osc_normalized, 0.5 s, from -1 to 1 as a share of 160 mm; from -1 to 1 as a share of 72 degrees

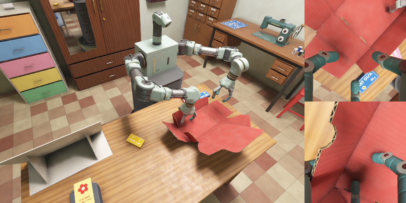R 481 -63 21, -6 0 -100, 100 -2 -6, 67, tips 0 -42 146, 36 21 147, -36 21 147. L 515 178 133, -6 -27 -96, -22 -93 28, 67, tips 0 41 146, 36 -21 147, -36 -21 147. Base. Camera 941 -612 876, -59 37 -71, 53 85 1

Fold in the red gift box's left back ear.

[-0.004, 0.002, -0.031, 0.000, 0.000, 0.000, 0.06, 0.000, 0.000, 0.000, 0.000, 0.000, 0.000, 0.000, 0.000, 0.000, 0.238, 0.058, -0.205, -0.221, 0.006, 0.076, 0.06, 0.000, 0.000, 0.000, 0.000, 0.000, 0.000, 0.000, 0.000, 0.000, 0.000, 0.000, 0.000]
